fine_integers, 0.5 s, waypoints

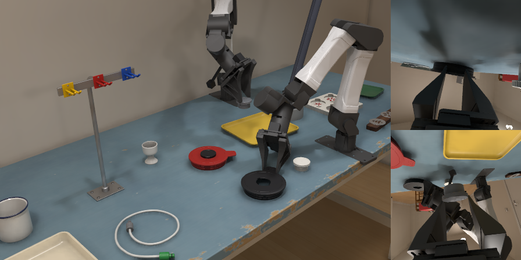R 282 57 966, -22 70 -68, -95 -30 1, 49. L 365 274 820, 69 39 -61, -50 87 -1, 36. Camera 1161 1078 1489, -50 -75 -43, -82 58 -5
28176,5679,96572,-20281,14927,8868,4856,36517,27416,81985,-5806,21676,2734,3647

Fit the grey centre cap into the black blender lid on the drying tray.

28205,5711,96653,-20272,14902,8860,3856,37025,27162,84117,-5868,21413,2459,2589
